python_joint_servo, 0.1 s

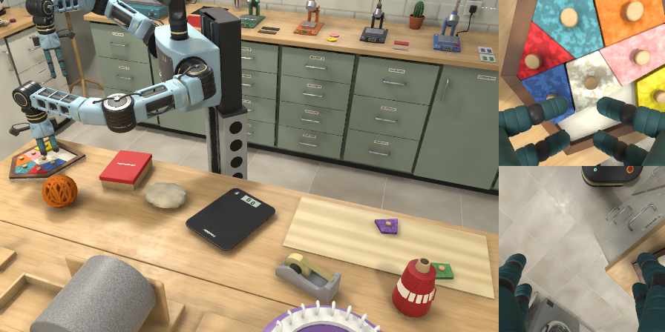R joints 129 46 -110 95 -63 97 136, 470 -221 216, 0 0 -100, 0 100 0, 112, tips 19 -66 131, 19 66 131, -19 66 131, -19 -66 131. L joints 84 15 -79 62 -98 97 -42, 564 79 41, -5 0 -100, 3 -100 0, 23, tips 18 20 109, 19 -19 108, -19 -19 109, -19 18 109. Torso joints 635. Base. Camera 507 1454 851, -36 -73 -58, -89 45 0
right.servo_j([2.257, 0.808, -1.921, 1.655, -1.101, 1.698, 2.365])
right.gripper.move(0.112)
right.move_thumb(0.019, -0.066, 0.131)
right.move_index(0.019, 0.066, 0.131)
right.move_middle(-0.019, 0.066, 0.131)
right.move_ring(-0.019, -0.066, 0.131)
left.servo_j([1.462, 0.259, -1.375, 1.081, -1.708, 1.697, -0.731])
left.gripper.move(0.023)
left.move_thumb(0.018, 0.020, 0.109)
left.move_index(0.019, -0.019, 0.108)
left.move_middle(-0.019, -0.019, 0.109)
left.move_ring(-0.019, 0.018, 0.109)
torso.move(0.635)
base.move(0.000, 0.000, 0.000)

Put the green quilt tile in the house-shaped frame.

right.servo_j([2.258, 0.807, -1.921, 1.655, -1.100, 1.698, 2.367])
left.servo_j([1.449, 0.515, -1.330, 1.432, -1.660, 1.756, -0.507])
left.move_index(0.019, -0.019, 0.109)
left.move_middle(-0.019, -0.020, 0.109)
left.move_ring(-0.019, 0.019, 0.109)
